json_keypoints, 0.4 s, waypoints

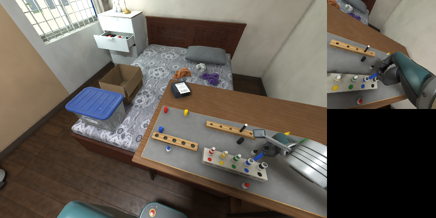R 424 -294 988, 8 -4 -100, 91 -41 9, 2, tips 15 37 124, 25 52 126, 7 56 125, -10 42 56, -22 42 51. Base. Camera 126 19 1446, 63 20 -75, 31 -95 0
{"arm": {"points": [414.8, -289.4, 1107.8, 414.0, -289.1, 987.3, 434.2, -298.2, 989.2], "thumb": [14.8, 36.8, 123.8], "index": [24.7, 52.0, 125.6], "middle": [7.0, 56.1, 125.4], "ring": [-10.1, 42.3, 56.0], "little": [-21.9, 41.6, 50.9]}, "base": [0.0, 0.0, 0.000]}

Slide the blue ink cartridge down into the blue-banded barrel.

{"arm": {"points": [416.0, -286.8, 1095.8, 416.3, -287.1, 975.4, 434.5, -295.1, 977.1], "thumb": [17.5, 55.4, 116.1], "index": [21.2, 42.3, 121.7], "middle": [5.8, 45.1, 120.3], "ring": [-10.6, 41.8, 56.2], "little": [-21.5, 41.6, 50.9]}, "base": [-0.3, -0.2, 0.000]}
